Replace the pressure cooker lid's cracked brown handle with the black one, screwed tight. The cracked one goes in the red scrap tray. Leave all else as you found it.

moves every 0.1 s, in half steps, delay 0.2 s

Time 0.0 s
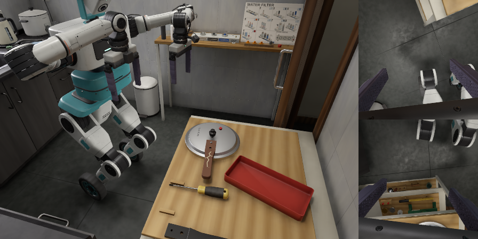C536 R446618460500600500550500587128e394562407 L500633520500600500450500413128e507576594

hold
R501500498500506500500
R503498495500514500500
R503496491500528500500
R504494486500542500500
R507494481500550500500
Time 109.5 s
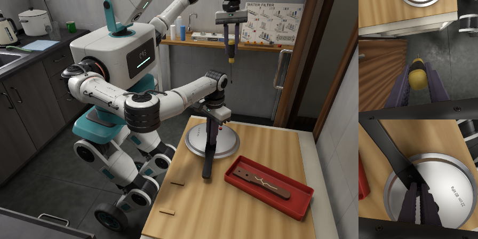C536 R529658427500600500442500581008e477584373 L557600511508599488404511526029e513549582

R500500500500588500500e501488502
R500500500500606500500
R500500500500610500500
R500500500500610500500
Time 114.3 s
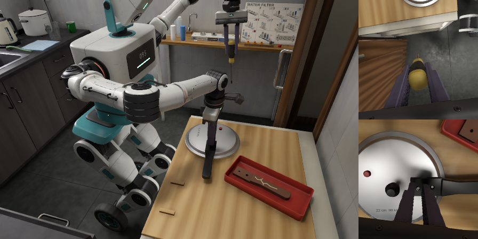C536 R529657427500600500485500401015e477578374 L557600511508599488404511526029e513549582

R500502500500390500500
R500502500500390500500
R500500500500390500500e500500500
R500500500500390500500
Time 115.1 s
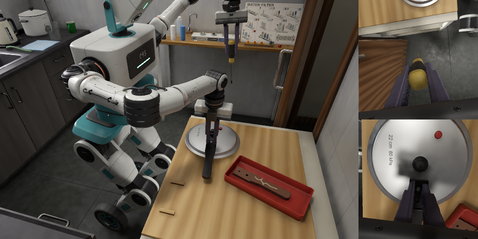C536 R529658427500600500599500483015e477580373 L557600511508599488404511526029e513549582

R500500500500390500500
R500500500500390500500e500500500
R499502498500390500500
R500500500500390500500
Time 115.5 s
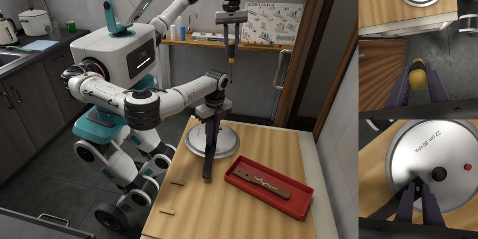C536 R529658427500600500573500569015e477582373 L557600511508599488404511526029e513549582

R498500501500390500500
R498500501500388500500
R500500500498388501500
R502500499498398501500e503500503
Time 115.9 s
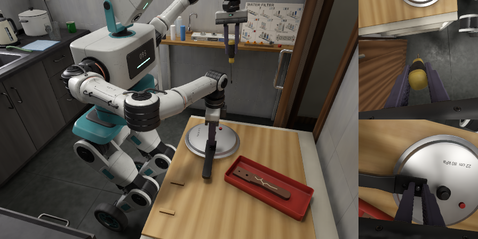C536 R529658427500600500509500600015e477583373 L557600511508599488404511526029e513549582

R500502500500436500500
R500502500
hold
R500498500500500500492
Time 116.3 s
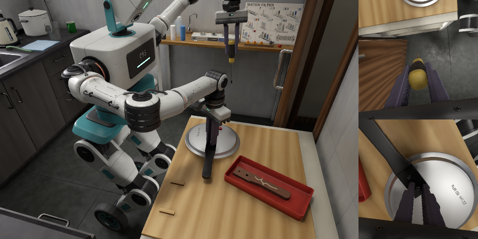C536 R528658427500600500442500582015e477583373 L557600511508599488404511526029e513549582

hold
hold
hold
R500500500500508500500
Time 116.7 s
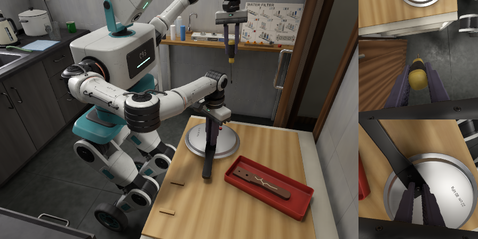C536 R529658427500600500442500581008e477583373 L557600511508599488404511526029e513549582

R500500500500546500497
R500500500500588500500
R500500500500606500500e501490502
R500500500500610500500
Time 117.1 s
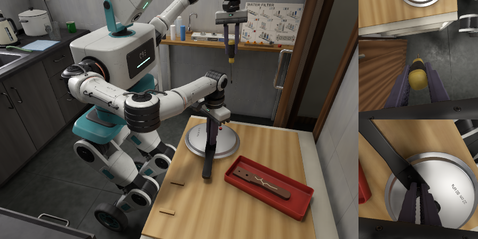C536 R529658427500600500454500589008e477583373 L557600511508599488404511526029e513549582

R500500500500610500500
R500500500500610500500
R500500500500610500500
R500500500500610500500
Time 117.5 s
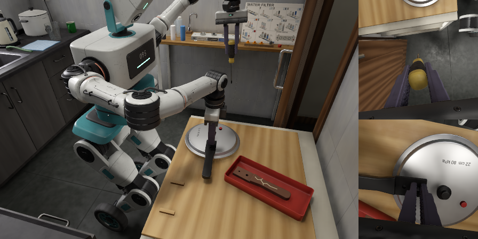C536 R529658427500600500533500594008e477582373 L557600511508599488404511526029e513549582

R500500500500610500500
R500500500500610500500e501490502
R500500500500610500500
R500500500500610500500
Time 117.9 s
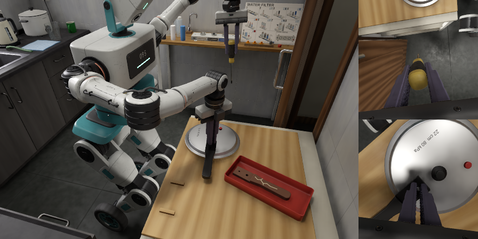C536 R529658427500600500595500530008e477581373 L557600511508599488404511526029e513549582

R500500500500610500500
R500500500500610500500
R500500500500610500500
R500500500500610500500
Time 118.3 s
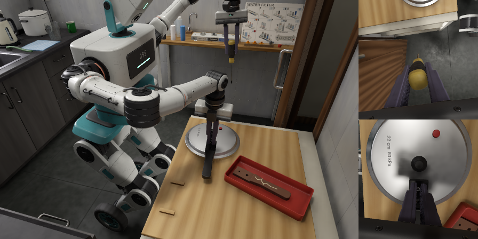C536 R529658427500600500587500450008e477580373 L557600511508599488404511526029e513549582

R500500500500612500500e501490502
R500500500500612500500
R500500500500610500500
R500500500500610500500
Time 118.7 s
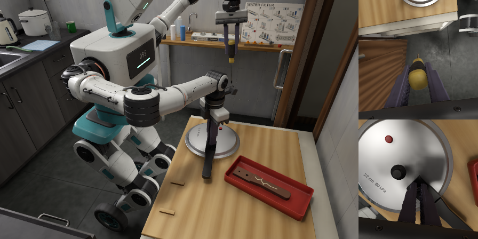C536 R529658427500600500521500402008e477579374 L557600511508599488404511526029e513549582

R500500500500610500500
R500500500500610500500
R500500500500610500500e501486504
R500500500500610500500
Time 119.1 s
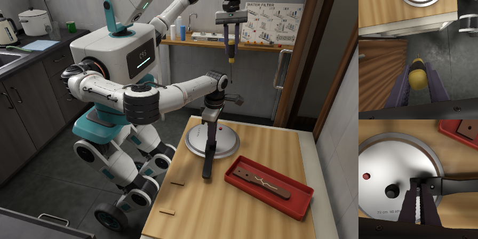C536 R529658427500600500443500418008e477578374 L557600511508599488404511526029e513549582

R500500500498610501500
R500500500498610501500
R500500500500610500500
R500500500500602500500
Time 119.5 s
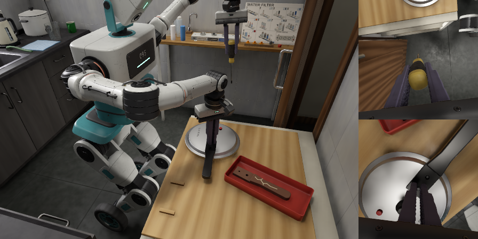C536 R529658427500600500401500487008e477575374 L557600511508599488404511526029e513549582

R500500500500564500500
hold
R500500500500504500500
hold
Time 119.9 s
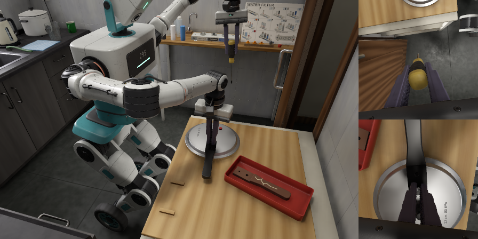C536 R529658427500600500410500545008e477575375 L557600511508599488404511526029e513549582

hold
R500500500500498500507
hold
hold
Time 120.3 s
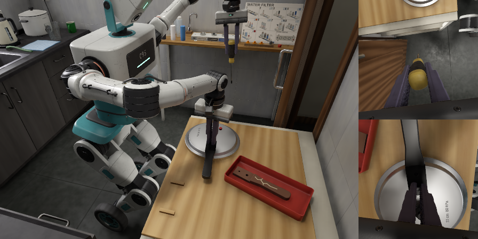C536 R529658427500600500411500545008e477575375 L557600511508599488404511526029e513549582

hold
R500500500500494500500
R500500500500454500500
R500500500500412500500
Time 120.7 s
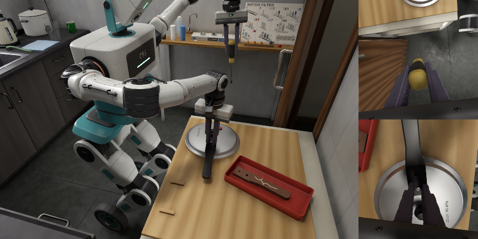C536 R529658427500600500410500544015e477575375 L557600511508599488404511526029e513549582

R500500500500394500500
R500500500500392500500e500502500
R500500500500390500500
R500500500500390500500
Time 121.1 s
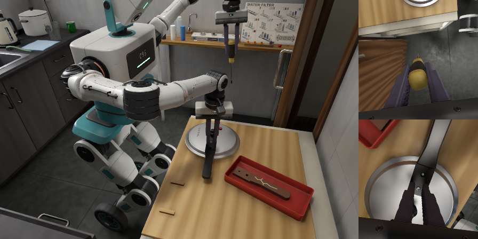C536 R529658427500600500402500482015e477576374 L557600511508599488404511526029e513549582

R500500500500390500500
R500500500502390499500
R500500500502390499500
R500500500500390500500
